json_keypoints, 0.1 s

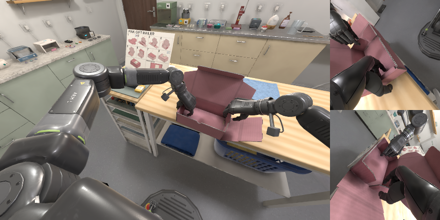R 541 -100 914, 30 5 -95, 11 99 9, 14, tips 15 26 124, 15 67 125, 6 43 74, -10 40 66, -22 39 59. L 524 122 873, 16 18 -97, 10 98 19, 28, tips 15 -16 124, 15 -76 125, 6 -44 75, -10 -40 66, -22 -39 60. Base. Head 24 44. Camera 98 34 1353, 61 29 -74, 41 -91 -3
{"right": {"points": [504.7, -106.8, 1028.1, 538.8, -117.3, 912.3, 542.4, -83.4, 915.3], "thumb": [15.1, 25.7, 124.1], "index": [15.5, 66.6, 125.4], "middle": [6.4, 43.3, 73.7], "ring": [-9.8, 40.4, 65.8], "little": [-21.6, 39.3, 59.4]}, "left": {"points": [504.7, 101.0, 989.9, 526.3, 145.9, 878.0, 521.5, 98.6, 868.6], "thumb": [15.1, -16.4, 124.1], "index": [15.2, -75.9, 125.1], "middle": [5.9, -43.7, 74.6], "ring": [-9.9, -40.2, 65.9], "little": [-21.7, -39.2, 59.9]}, "base": [0.0, 0.0, 0.000], "head": [0.420, 0.769]}

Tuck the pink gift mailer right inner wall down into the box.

{"right": {"points": [505.4, -104.2, 1027.1, 539.9, -112.1, 911.6, 542.9, -83.5, 914.1], "thumb": [15.1, 29.7, 124.1], "index": [15.5, 61.5, 125.4], "middle": [6.3, 43.4, 74.1], "ring": [-9.8, 40.5, 66.1], "little": [-21.5, 39.3, 59.8]}, "left": {"points": [504.2, 99.6, 981.1, 525.8, 150.6, 870.7, 519.9, 94.1, 858.7], "thumb": [15.2, -16.3, 123.8], "index": [14.2, -94.8, 125.0], "middle": [5.8, -43.8, 74.6], "ring": [-10.0, -40.1, 65.5], "little": [-21.5, -39.3, 60.0]}}
